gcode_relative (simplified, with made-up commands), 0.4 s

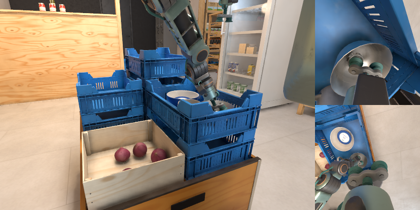R 624 -215 895, 0 0 -100, 0 -100 0, 40. L 505 -123 560, -30 -38 -87, -78 -43 46, 40. Camera 4 342 816, 87 -36 -33, -39 -92 -1

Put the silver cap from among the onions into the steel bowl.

T2 G91 G1 X-2.9 Y2.9 Z48.7 A0.4 B-0.3 C0.0 S40.0
